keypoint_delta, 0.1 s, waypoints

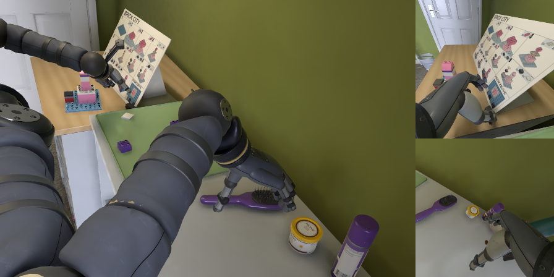R 114 441 465, 0 100 0, 96 0 28, 96, tips 15 -12 123, 21 106 124, 4 106 125, -13 107 122, -28 104 102. L -252 581 1169, 52 78 35, 55 0 -84, 57, tips 15 -10 124, 23 -82 125, 6 -83 125, -10 -40 66, -21 -39 60. Base. Camera 1492, 5 56 83, 100 -9 0

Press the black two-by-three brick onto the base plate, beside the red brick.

R500500500500501499500501499 L522539480506491528481491521t501500500i500499500m500500500r500500500l500500500 B500500500
